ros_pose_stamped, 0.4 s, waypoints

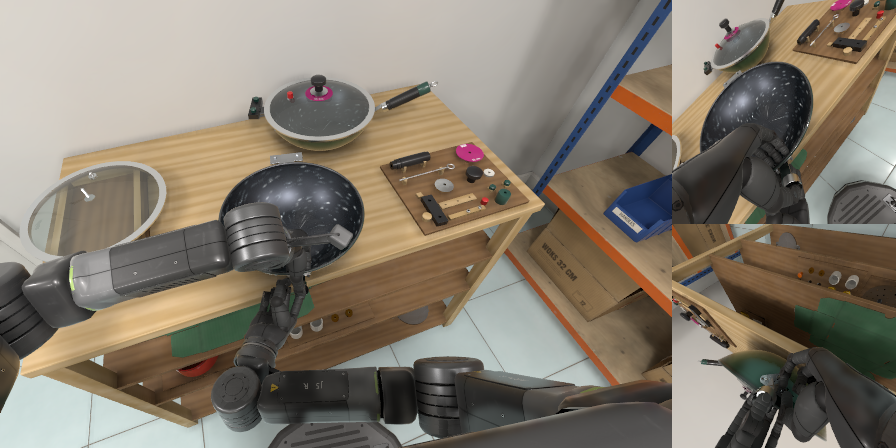R 385 19 71, 87 -30 40, 36 -18 -91, 0, tips 13 39 106, 23 54 108, 7 44 76, -10 41 67, -21 40 61. L 367 -3 90, -23 -7 -97, -96 17 22, 43, tips 16 -16 124, 21 -77 125, 4 -72 125, -12 -71 122, -27 -71 109. Base. Head -10 52. Camera 65 -12 631, 60 -11 -79, -17 -98 0
right_pose: {position: {x: 0.3852, y: 0.0186, z: 0.0707}, orientation: {x: -0.330, y: 0.437, z: -0.694, w: 0.467}}
right_gripper: {position: 0.0000}
right_thumb: {thumb_x: 0.0125, thumb_y: 0.0391, thumb_z: 0.1056}
right_index: {index_x: 0.0234, index_y: 0.0544, index_z: 0.1079}
right_middle: {middle_x: 0.0067, middle_y: 0.0441, middle_z: 0.0756}
right_ring: {ring_x: -0.0098, ring_y: 0.0409, ring_z: 0.0671}
right_little: {little_x: -0.0211, little_y: 0.0401, little_z: 0.0606}
left_pose: {position: {x: 0.3674, y: -0.0026, z: 0.0898}, orientation: {x: 0.642, y: -0.757, z: -0.050, w: 0.110}}
left_gripper: {position: 0.0429}
left_thumb: {thumb_x: 0.0156, thumb_y: -0.0164, thumb_z: 0.1244}
left_index: {index_x: 0.0212, index_y: -0.0770, index_z: 0.1251}
left_middle: {middle_x: 0.0039, middle_y: -0.0716, middle_z: 0.1254}
left_ring: {ring_x: -0.0122, ring_y: -0.0714, ring_z: 0.1216}
left_little: {little_x: -0.0274, little_y: -0.0710, little_z: 0.1092}
base: {forward: 0.0000, left: 0.0000, turn_left: 0.000}
head: {pan: -0.174, tilt: 0.909}

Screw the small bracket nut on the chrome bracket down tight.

right_pose: {position: {x: 0.3857, y: 0.0188, z: 0.0713}, orientation: {x: -0.329, y: 0.437, z: -0.694, w: 0.468}}
right_thumb: {thumb_x: 0.0172, thumb_y: 0.0396, thumb_z: 0.1036}
right_index: {index_x: 0.0194, index_y: 0.0527, index_z: 0.1059}
right_middle: {middle_x: 0.0067, middle_y: 0.0441, middle_z: 0.0753}
right_little: {little_x: -0.0210, little_y: 0.0401, little_z: 0.0611}
left_pose: {position: {x: 0.3673, y: -0.0028, z: 0.0890}, orientation: {x: 0.642, y: -0.757, z: -0.050, w: 0.111}}
left_gripper: {position: 0.0278}
left_thumb: {thumb_x: 0.0153, thumb_y: -0.0287, thumb_z: 0.1226}
left_index: {index_x: 0.0211, index_y: -0.0722, index_z: 0.1247}
left_middle: {middle_x: 0.0042, middle_y: -0.0683, middle_z: 0.1250}
left_ring: {ring_x: -0.0120, ring_y: -0.0701, ring_z: 0.1217}
left_little: {little_x: -0.0274, little_y: -0.0709, little_z: 0.1091}
base: {forward: 0.0000, left: 0.0001, turn_left: 0.000}
